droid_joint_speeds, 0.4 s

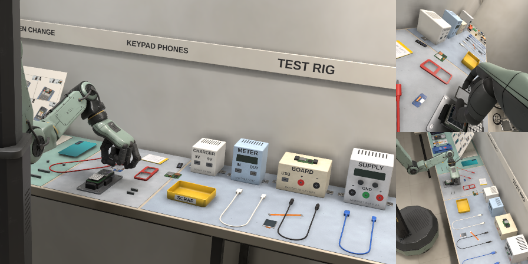R joints 19 12 94 -39 -104 82, 484 -274 46, -1 -1 -100, -37 -93 1, 18, tips 22 30 129, 23 81 131, 8 54 76, -14 52 67. Torso joints 694. Camera -1271 -415 746, 95 -5 -30, -3 -100 7

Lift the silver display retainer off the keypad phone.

[0.25, 0.06, -0.33, 0.05, 0.37, -0.02, 0.97, 0.000, 0.000, 0.000, 0.000, 0.000, 0.000, 0.000, 0.000, 0.000, 0.000, 0.000, 0.000, 0.000]
